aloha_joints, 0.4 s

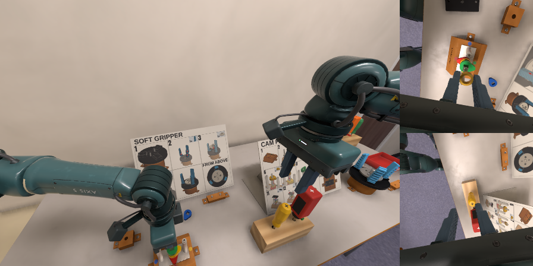R joints 115 68 -87 133 -66 102 -31, 302 -244 338, 1 0 -100, 99 16 1, 34. L joints 87 26 -98 125 -98 84 20, 306 47 158, 1 0 -100, 98 17 1, 24. Torso joints 492. Base. Head -8 32. Camera 118 -13 592, 84 -12 -53, -14 -99 0
[1.520, 0.448, -1.710, 2.188, -1.714, 1.464, 0.354, 0.22, 2.001, 1.179, -1.521, 2.314, -1.146, 1.776, -0.548, 0.30, 0.492, 0.000, 0.000, 0.000, -0.139, 0.557]

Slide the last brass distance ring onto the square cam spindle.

[1.524, 0.431, -1.718, 2.179, -1.713, 1.458, 0.353, 0.14, 2.000, 1.179, -1.521, 2.315, -1.147, 1.774, -0.548, 0.30, 0.493, 0.000, 0.000, 0.000, -0.139, 0.560]
